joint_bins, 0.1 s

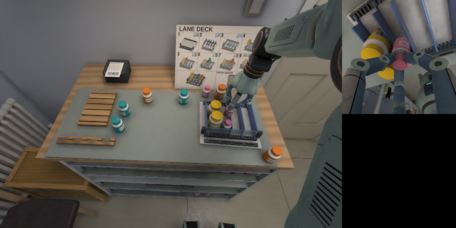R joints 5 22 96 10 59 140, 474 -4 999, -8 15 -99, -87 -50 -1, 19, tips 0 -16 147, 16 9 146, -15 9 147. Torso joints 272. Base. Head 3 54. Camera 46 214 1512, 59 3 -81, 5 -100 0

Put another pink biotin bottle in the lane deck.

128 129 130 128 125 127 6 128 128 128 128 128 128 128 128 128 128 128 128 128 128 128
